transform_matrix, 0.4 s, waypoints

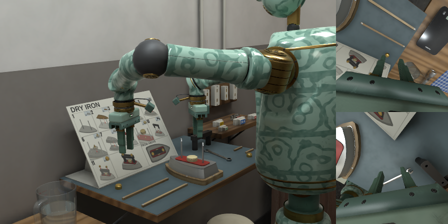R 449 -139 103, -1 2 -100, 67 -74 -1, 46. L 496 282 152, 0 0 -100, -7 100 0, 36. Base. Camera -249 1285 525, 49 -84 -21, -87 -50 -3
right matrix: 0.742 0.670 -0.005 0.449 0.670 -0.742 0.015 -0.139 0.006 -0.015 -1.000 0.103; gripper: 0.046
left matrix: -0.997 -0.071 -0.004 0.496 -0.071 0.997 -0.003 0.282 0.004 -0.003 -1.000 0.152; gripper: 0.036
base: 0.000 0.000 0.000

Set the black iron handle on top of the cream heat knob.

right matrix: 0.380 0.925 0.000 0.483 0.925 -0.380 0.017 -0.229 0.016 -0.007 -1.000 0.102
left matrix: -0.997 -0.071 -0.004 0.496 -0.071 0.997 -0.002 0.282 0.004 -0.002 -1.000 0.152
